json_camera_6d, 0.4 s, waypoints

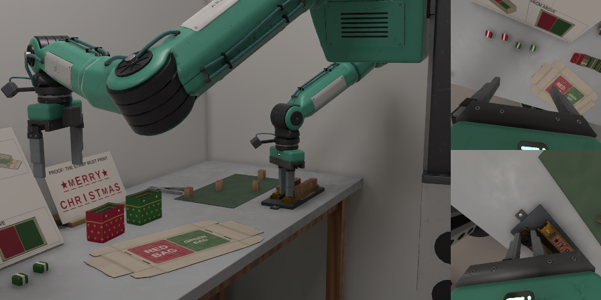R 170 114 1734, 1 98 19, -45 -17 88, 22. L -319 28 1195, 1 98 19, 35 -18 92, 110. Base. Camera 486, -1 -98 -19
{"right": {"position": [0.170, 0.114, 1.734], "rotation": [-0.895, 0.092, -0.437, -0.446, -0.168, 0.879], "gripper": 0.022}, "left": {"position": [-0.319, 0.028, 1.195], "rotation": [-0.936, -0.058, 0.346, 0.351, -0.180, 0.919], "gripper": 0.110}, "base": [0.000, 0.000, 0.000]}

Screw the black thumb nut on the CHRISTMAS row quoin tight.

{"right": {"position": [0.172, 0.114, 1.731], "rotation": [-0.602, 0.160, -0.782, -0.798, -0.114, 0.591], "gripper": 0.037}, "left": {"position": [-0.319, 0.028, 1.195], "rotation": [-0.936, -0.059, 0.346, 0.351, -0.180, 0.919], "gripper": 0.110}, "base": [0.000, 0.000, 0.000]}
